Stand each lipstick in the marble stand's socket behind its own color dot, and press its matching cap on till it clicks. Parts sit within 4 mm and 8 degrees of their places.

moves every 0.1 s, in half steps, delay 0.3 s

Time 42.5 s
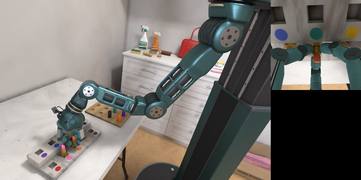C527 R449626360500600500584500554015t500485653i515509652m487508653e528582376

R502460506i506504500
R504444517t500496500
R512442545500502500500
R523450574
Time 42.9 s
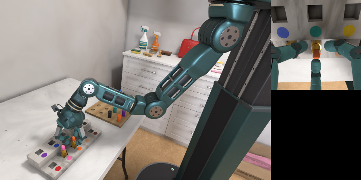C527 R449623360500600500584500554033t500475653i522513652m479512652e527582376

R531468593500502500500
R532484602
R532494605502502499500
R531498607
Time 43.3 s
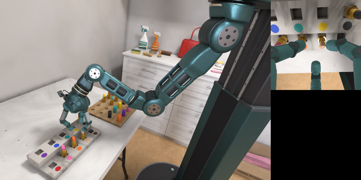C527 R452612369500600500585500553041t500471653i525514652m475515652e527582380

R531500607502504499500
R533500606
R533500606
R533498606500502500500
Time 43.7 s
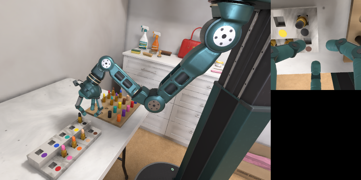C527 R459609395499600500585500552041t500471653i525514652m475515652e531583389

R533498606
R532500605502502499500
R532502605502504499500
R531502603
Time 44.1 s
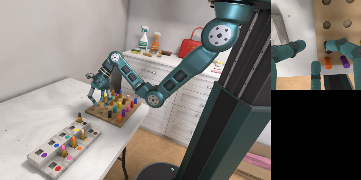C527 R467609418499600500586501550041t500471653i525514652m475515652e533583398

R527508591500502500500
R523514574
R516520550
R508520526
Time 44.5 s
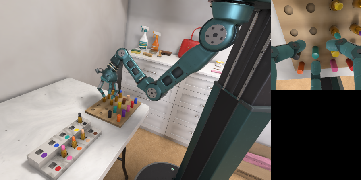C527 R473610440500600500587500548041t500471653i525514652m475515652e535580409

R503514508
hold
hold
R500500500
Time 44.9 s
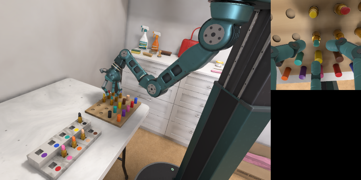C527 R476614450500600500588500548041t500471653i525514652m475515652e536578414

R500502500t500503500i498499500m502499500
R500516500t500505500i496498500m504497500
R500532500t500505500
R501540502t500505500i496498500m504497500
R501540502t500505500i496498500m504497500
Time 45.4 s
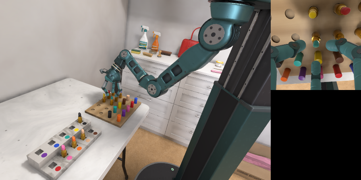C527 R476614450500600500588500548040t500472653i525514652m475515652e536579414

R500532500t500505500i496498500m504497500
R500522500t500505500i496498500m504497500
R500510500t500505500i496498500m505497500
Rt500505500i496498500m505497500
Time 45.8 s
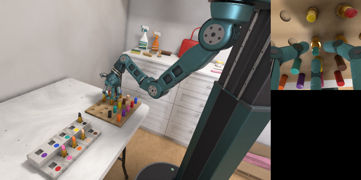C527 R476622450500600500588500548028t500479653i520512652m480512653e537580413

R500500500t500505500i496498500m505497500
Rt500505500i496498500m505497500
Rt500501500i496497500m501500500
Rt500504497i495497497m506496496
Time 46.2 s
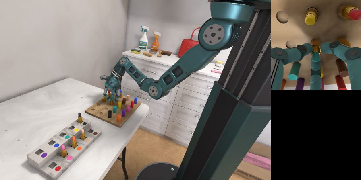C527 R476625450500600500588500548018t500484653i516509652m485509653e538580412

Rt500509494i489494493m512493492
R500498500t500510495i489494493m513492493
R499484498m512493494
R498466497
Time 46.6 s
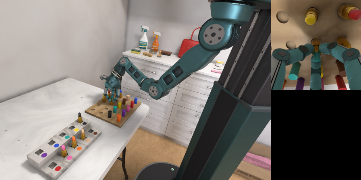C527 R476625450500600500588500548013t500487653i513508653m487508654e538580412

R489446481
R479436459499502498500
R467442435
R458454419
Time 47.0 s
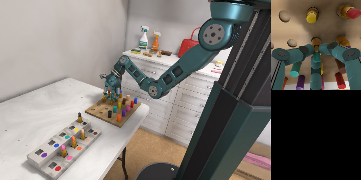C527 R476621450500600500588500548010t500488652i513507652m488507653e537580413

R454466410500500500500
R454474410
R453476408500502500500
R453476408
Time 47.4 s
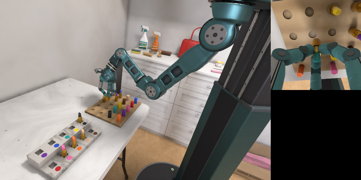C527 R470609437500600500588500547010t500488652i513507652m488507653e533579409

R453476408
R453476408
R453476408498502501500
R454476410
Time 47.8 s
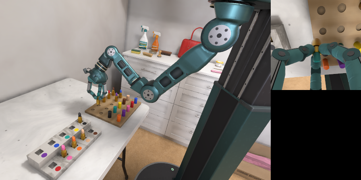C527 R460604417501600500588499547010t500488652i513507652m488507653e527579401

R453476408
R455478407
R453484408500502500500
R454494410
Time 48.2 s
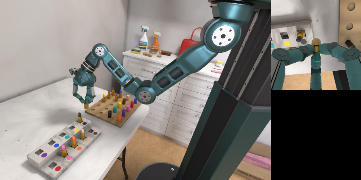C527 R449599398500600500589500546010t500488652i513507652m488507653e520576392

R459520421
R468546437t500510495i488493493m513492492
R480560461t500511494i487492492m515491490
R491564480t500512494i485491491m516490490
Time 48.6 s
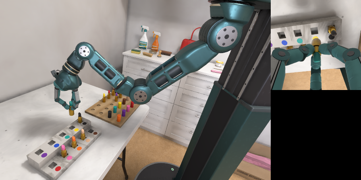C527 R439596378501600500589499545010t500488652i513507652m488507653e512571383

R497552492m516490490
R499534498t500510495i488492493m513491492
R500516500t500509496i489493494m512492493
Ri490494494m511493493
